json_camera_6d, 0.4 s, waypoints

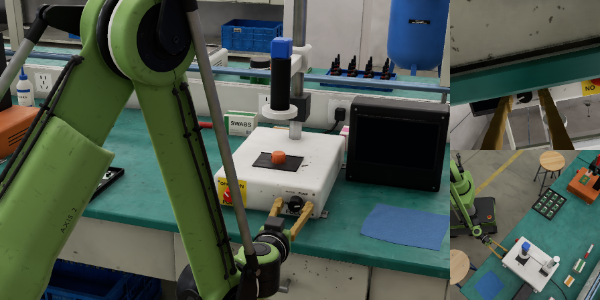R 144 121 1307, 34 -35 88, -94 -12 31, 46. Camera 1438, 0 -93 -37
{"arm": {"position": [0.144, 0.121, 1.307], "rotation": [0.006, 0.930, 0.366, -0.942, -0.118, 0.314], "gripper": 0.046}}

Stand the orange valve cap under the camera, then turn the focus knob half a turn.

{"arm": {"position": [0.128, 0.105, 1.254], "rotation": [0.007, 0.930, 0.366, -0.942, -0.117, 0.314], "gripper": 0.046}}
